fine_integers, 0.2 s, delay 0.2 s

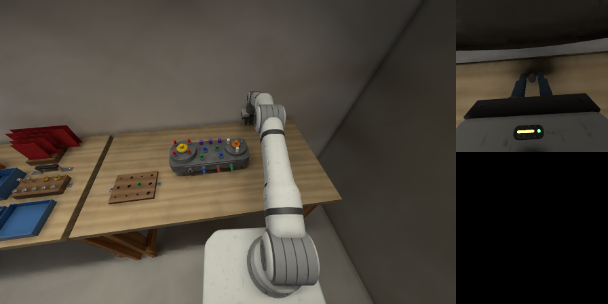R 850 -34 26, 24 2 -97, 9 -100 0, 25. Base. Head -3 49. Camera 2 146 725, 65 -3 -76, -5 -100 0
84963,-3397,2559,-31023,-1429,-3724,2461,0,0,0,-513,8624

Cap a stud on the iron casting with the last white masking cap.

84975,-3393,2577,-31025,-1427,-3733,2061,12,1,3,-511,8624
